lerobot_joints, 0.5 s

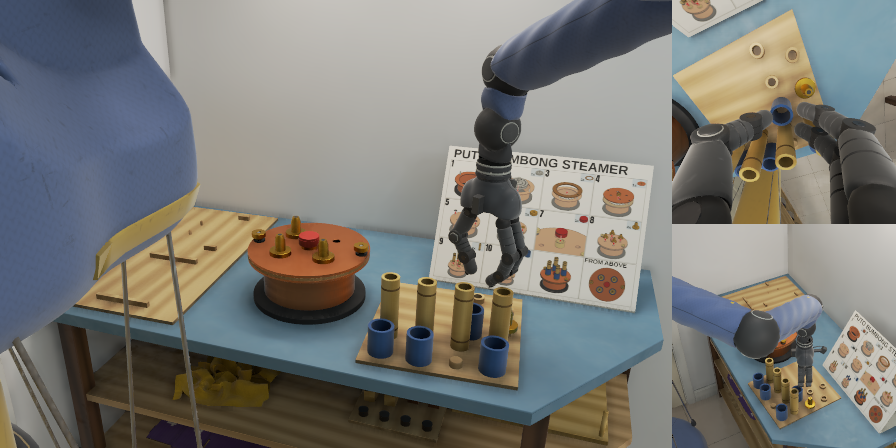R joints 85 54 -113 102 -65 -8 -116, 685 -400 138, -2 -1 -100, -31 -95 1, 30, tips 0 -27 177, 15 26 178, -15 26 178. Torso joints 910. Base. Camera -397 -613 696, 83 39 -40, 43 -90 0
{"j1.pos": 84.7, "j2.pos": 54.3, "j3.pos": -112.5, "j4.pos": 101.8, "j5.pos": -65.3, "j6.pos": -8.4, "j7.pos": -115.5, "grip.pos": 20, "thumb_x.pos": 0.0, "thumb_y.pos": -26.6, "thumb_z.pos": 176.6, "index_x.pos": 15.2, "index_y.pos": 25.8, "index_z.pos": 177.9, "middle_x.pos": -15.2, "middle_y.pos": 25.6, "middle_z.pos": 178.1, "t1.pos": 909.6, "forward.pos": 0.0, "left.pos": 0.0, "turn_left.pos": 0.0}

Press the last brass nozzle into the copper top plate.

{"j1.pos": 82.4, "j2.pos": 55.4, "j3.pos": -114.4, "j4.pos": 96.6, "j5.pos": -60.4, "j6.pos": -8.4, "j7.pos": -120.2, "grip.pos": 20, "thumb_x.pos": 0.0, "thumb_y.pos": -25.9, "thumb_z.pos": 176.2, "index_x.pos": 15.2, "index_y.pos": 25.9, "index_z.pos": 177.9, "middle_x.pos": -15.2, "middle_y.pos": 25.8, "middle_z.pos": 178.1, "t1.pos": 908.6, "forward.pos": 0.0, "left.pos": 0.0, "turn_left.pos": 0.0}
